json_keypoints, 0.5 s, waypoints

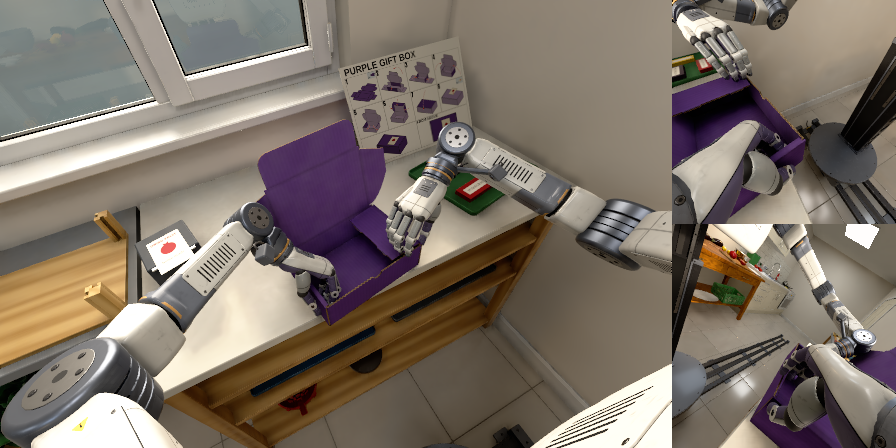R 478 -107 931, -19 29 -94, -33 88 34, 45, tips 17 18 124, 21 77 125, 4 78 125, -12 74 122, -27 76 109. L 468 119 876, -48 16 -86, 13 99 11, 3, tips 18 -39 123, 21 -58 125, 4 -56 123, -12 -54 120, -27 -56 109. Base. Camera 157 180 1440, 65 -24 -72, -43 -90 -9
{"right": {"points": [500.0, -142.3, 1043.6, 488.3, -135.6, 920.1, 466.8, -78.8, 942.1], "thumb": [16.8, 18.3, 124.1], "index": [20.7, 77.4, 124.8], "middle": [3.7, 78.2, 124.6], "ring": [-12.4, 74.0, 121.7], "little": [-27.0, 76.1, 109.3]}, "left": {"points": [525.0, 100.0, 979.2, 469.1, 130.6, 876.8, 466.1, 107.4, 874.2], "thumb": [17.6, -38.6, 123.0], "index": [21.2, -58.4, 125.1], "middle": [3.8, -55.8, 123.3], "ring": [-11.9, -53.7, 119.6], "little": [-26.7, -56.2, 108.8]}, "base": [0.0, 0.0, 0.000]}

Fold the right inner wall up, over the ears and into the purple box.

{"right": {"points": [505.7, -141.8, 1045.4, 499.1, -134.7, 921.4, 483.1, -75.1, 942.8], "thumb": [15.5, 17.3, 124.2], "index": [20.7, 78.5, 124.8], "middle": [3.7, 77.9, 124.8], "ring": [-12.4, 74.6, 121.4], "little": [-27.1, 75.8, 109.4]}, "left": {"points": [524.8, 100.0, 972.8, 467.8, 129.6, 870.9, 465.2, 110.0, 868.6], "thumb": [14.7, -72.7, 104.0], "index": [19.7, -37.3, 116.0], "middle": [4.2, -50.9, 121.1], "ring": [-12.2, -55.3, 120.8], "little": [-26.8, -56.2, 108.8]}, "base": [0.0, -0.1, 0.000]}
